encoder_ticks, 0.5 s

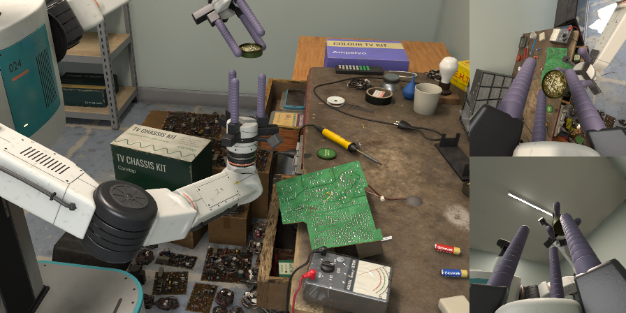R joints 69 14 79 79 114 -127 78, 564 71 305, 0 14 99, 97 24 -3, 62. L joints 114 66 91 127 76 60 -22, 579 108 371, 59 -57 -58, -81 -42 -41, 58. Torso joints 605. Camera 709 -919 732, -14 84 -52, 99 16 0
2828,2202,2949,2944,3340,602,2933,62,3348,2804,3085,3489,2915,2726,1795,58,605

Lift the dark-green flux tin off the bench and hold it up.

2774,2114,3012,2869,3358,539,3002,62,3342,2805,3075,3538,2867,2716,1863,49,604
